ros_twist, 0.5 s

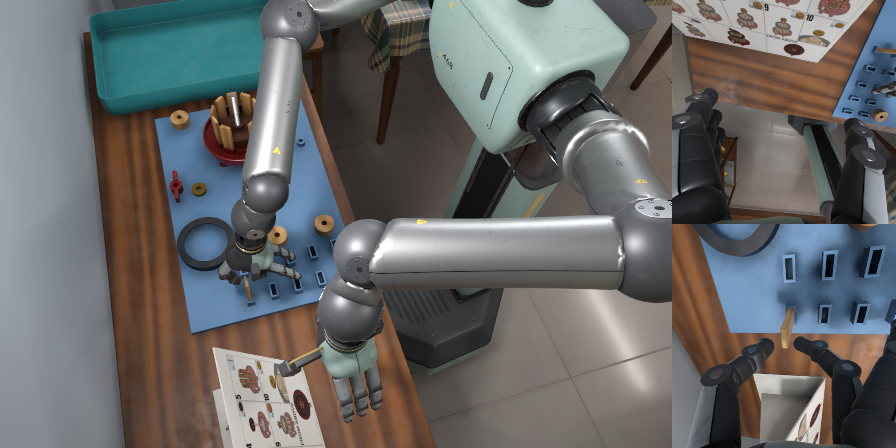R 606 68 129, 15 -2 -99, -98 12 -15, 20, tips 0 -20 145, 23 102 130, 0 18 147, -23 102 129. L 532 360 347, 0 0 -100, 0 -100 0, 126, tips 0 76 145, 23 -74 147, 0 -74 147, -23 -74 147. Base. Camera 664 555 1183, -23 -44 -87, -91 40 4

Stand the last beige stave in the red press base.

right_twist: {linear: {x: -0.001, y: 0.000, z: -0.035}, angular: {x: -0.01, y: -0.01, z: 0.00}}
right_gripper: {position: 0.000}
right_thumb: {thumb_x: 0.000, thumb_y: 0.018, thumb_z: -0.001}
right_index: {index_x: 0.000, index_y: 0.000, index_z: 0.000}
right_middle: {middle_x: 0.000, middle_y: -0.019, middle_z: -0.001}
right_ring: {ring_x: 0.000, ring_y: 0.000, ring_z: 0.000}
left_twist: {linear: {x: 0.000, y: 0.000, z: 0.000}, angular: {x: 0.00, y: 0.00, z: 0.00}}
left_gripper: {position: 0.126}
left_thumb: {thumb_x: 0.000, thumb_y: 0.000, thumb_z: 0.000}
left_index: {index_x: 0.000, index_y: 0.000, index_z: 0.000}
left_middle: {middle_x: 0.000, middle_y: 0.000, middle_z: 0.000}
left_ring: {ring_x: 0.000, ring_y: 0.000, ring_z: 0.000}
cmd_vel: {linear: {x: 0.000, y: 0.000}, angular: {z: 0.000}}
